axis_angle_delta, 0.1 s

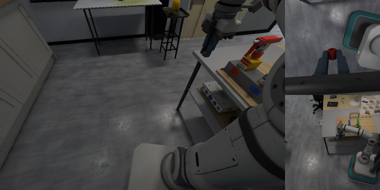R 428 -47 944, 0 0 -100, -96 -29 0, 16. Base. Camera -1 158 1179, 62 7 -78, 11 -99 0

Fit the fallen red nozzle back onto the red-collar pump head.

position: 0.5 -5.4 3.0; rotation: -0.68 0.20 0.70 0.8; gripper: 0.0
